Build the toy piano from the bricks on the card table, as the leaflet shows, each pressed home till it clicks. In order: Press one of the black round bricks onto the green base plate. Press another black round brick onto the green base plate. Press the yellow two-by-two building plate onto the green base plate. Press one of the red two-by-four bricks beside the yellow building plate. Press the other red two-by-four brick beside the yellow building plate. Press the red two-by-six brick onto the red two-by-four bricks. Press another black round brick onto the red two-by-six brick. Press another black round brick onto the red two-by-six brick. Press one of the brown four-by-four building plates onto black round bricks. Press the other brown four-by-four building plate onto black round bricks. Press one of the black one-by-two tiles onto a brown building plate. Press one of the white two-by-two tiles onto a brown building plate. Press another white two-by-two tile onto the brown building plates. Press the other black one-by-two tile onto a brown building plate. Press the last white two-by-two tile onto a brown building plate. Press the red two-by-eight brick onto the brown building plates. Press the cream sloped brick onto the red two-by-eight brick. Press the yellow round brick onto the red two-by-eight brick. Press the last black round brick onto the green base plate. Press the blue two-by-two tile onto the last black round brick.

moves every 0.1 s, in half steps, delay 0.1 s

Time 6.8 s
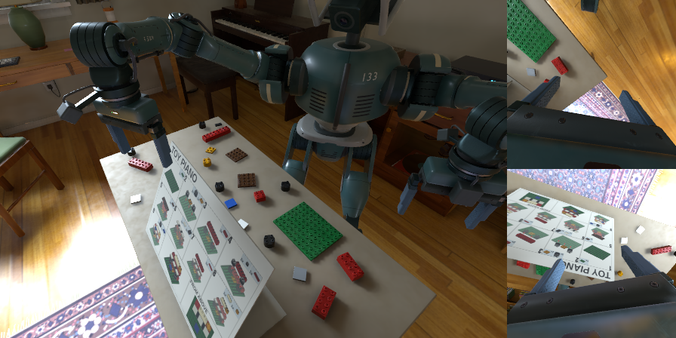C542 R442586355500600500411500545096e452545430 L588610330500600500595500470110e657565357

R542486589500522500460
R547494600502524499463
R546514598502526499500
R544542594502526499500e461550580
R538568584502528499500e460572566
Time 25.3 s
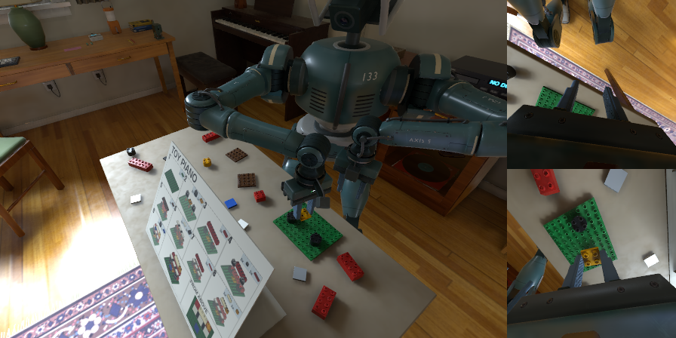C542 R531650359500600501413500451031e466586396 L566646380500600500582500442045e631575346

R501564497497474499500
R497532499499486498500
R497512499
R498502501500500500500
hold
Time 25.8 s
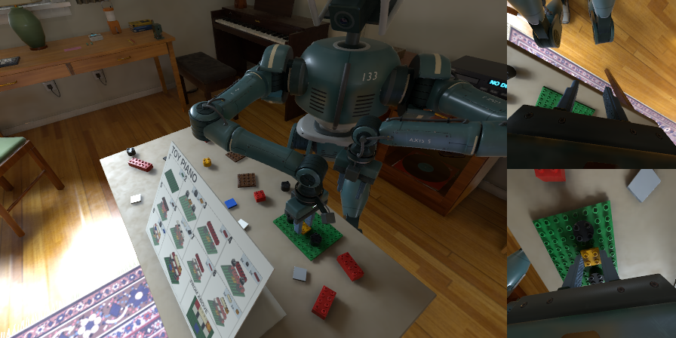C542 R531658359500600500419500441031e466591396 L566646380500600500582500442045e631575346

hold
R500500500
R502502499
R502506499
R500508500
R500510500
R500512500
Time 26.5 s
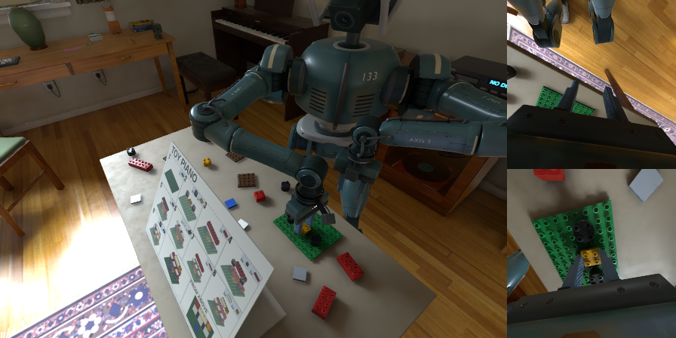C542 R531659359500600500419500441031e467591396 L566646380500600500582500442045e631575346

R500514500
R500516500
R500516500
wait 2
R500508500
R500502500500500500510
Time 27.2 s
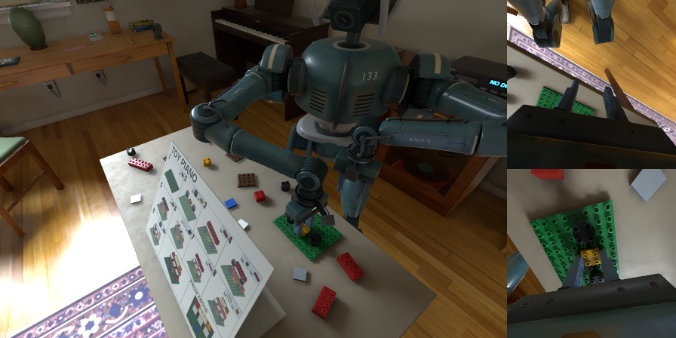C542 R531660359500600500419500441031e467592396 L566646380500600500582500442045e631575346

R500502500500500500506
hold
hold
R500498500
R500490500
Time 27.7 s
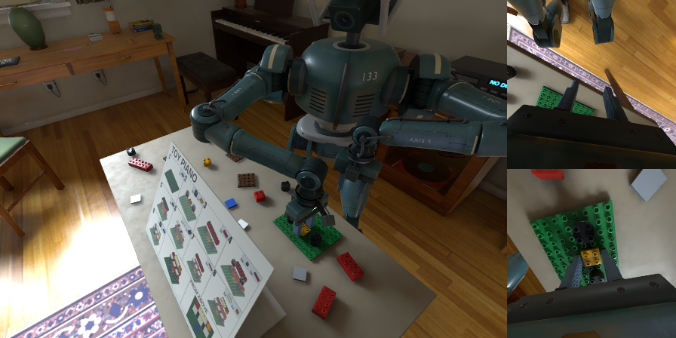C542 R531660359500600500419500441037e467592396 L566646380500600500582500442045e631575346

R500480500
R498480501
R498490501500500500476
hold
R500502500
